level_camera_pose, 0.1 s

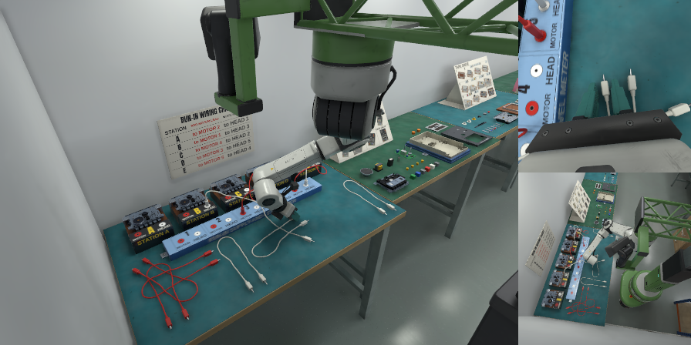R 91 792 923, 45 80 40, 67 0 -74, 26. Base. Camera 812, -3 53 85, 100 5 0
R523698481545580540567500426026 B500500500

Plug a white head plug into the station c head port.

R523698481545580540567500426000
